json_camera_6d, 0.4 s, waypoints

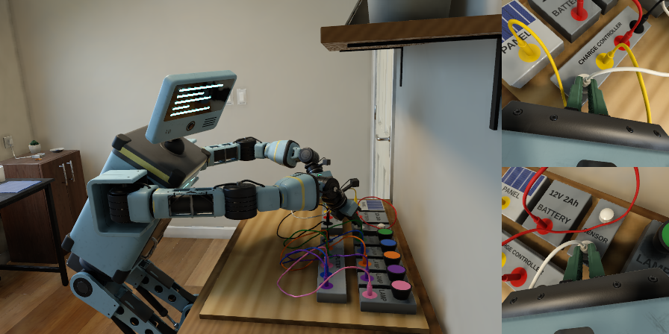R 368 191 1442, 62 60 50, 50 18 -85, 11. L 307 136 1671, 29 86 -42, -93 15 -33, 11. Base. Camera 631, -6 -97 -25
{"right": {"position": [0.368, 0.191, 1.442], "rotation": [0.597, -0.779, 0.193, 0.504, 0.177, -0.845], "gripper": 0.011}, "left": {"position": [0.307, 0.136, 1.671], "rotation": [0.218, -0.491, -0.844, -0.932, 0.152, -0.329], "gripper": 0.011}, "base": [0.000, 0.000, 0.000]}

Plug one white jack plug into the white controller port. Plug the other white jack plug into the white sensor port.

{"right": {"position": [0.368, 0.190, 1.443], "rotation": [0.598, -0.778, 0.194, 0.504, 0.177, -0.845], "gripper": 0.022}, "left": {"position": [0.306, 0.134, 1.671], "rotation": [0.219, -0.497, -0.840, -0.932, 0.147, -0.331], "gripper": 0.022}, "base": [0.000, 0.000, 0.000]}
